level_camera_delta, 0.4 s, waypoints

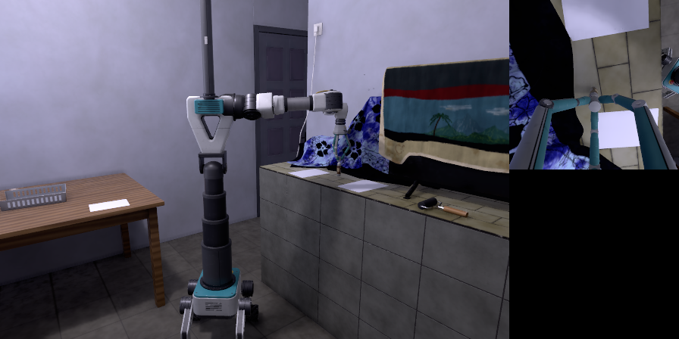R 503 393 1980, 0 100 0, -100 0 10, 18, tips 0 -14 199, 14 8 199, -13 8 199. Base. Camera 1403, 0 22 97, 100 2 0

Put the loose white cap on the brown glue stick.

R502506498500500500486t500515495i479489492m520488491 B500500500
